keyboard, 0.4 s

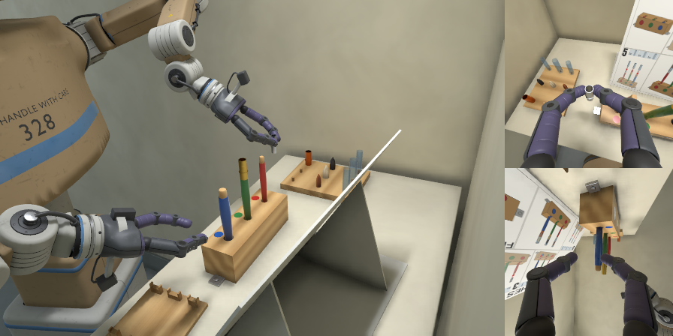R -130 372 496, 75 41 53, -58 0 82, 36, tips 0 -26 146, 0 26 147. L 20 328 750, 77 60 -23, -29 0 -96, 6, tips 0 13 145, 0 -10 146. Base. Camera 509, -3 47 88, 100 7 0

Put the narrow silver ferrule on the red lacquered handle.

L> a25 r31 s52 e10 l1 x6 thumb 0 2 2 index 0 -2 2
